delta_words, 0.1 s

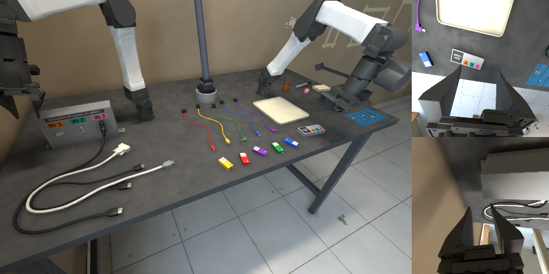R -486 296 457, -8 94 -32, 85 23 47, 41. L 446 336 619, -5 99 12, 91 0 42, 75. Camera 437, 2 62 78, 100 -3 0

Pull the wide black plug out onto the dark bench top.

R right 24 up 17 away 2 tipaway 7 cw 1 tipleft 1 open 1
